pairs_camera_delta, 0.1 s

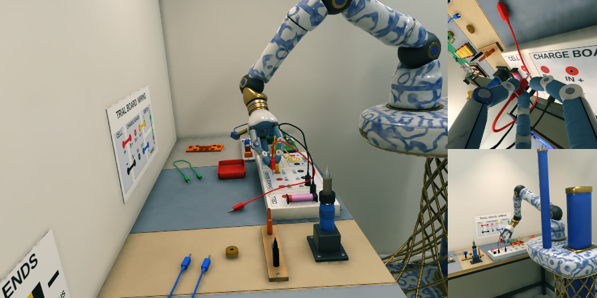R 127 28 929, 17 88 -45, 87 8 48, 14, tips 0 -13 150, 17 10 147, -10 8 149. Base. Camera 1234, -8 -95 -31

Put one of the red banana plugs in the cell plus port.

position x=+11 y=+8 z=-32 rotation rx=+0.1 ry=-0.1 rz=-0.1 grip=-14 thumb thumb_x=+0 thumb_y=+7 thumb_z=-3 index index_x=+0 index_y=+0 index_z=+0 middle middle_x=+8 middle_y=-10 middle_z=-5 | base forward=+0 left=+0 turn_left=+0.0
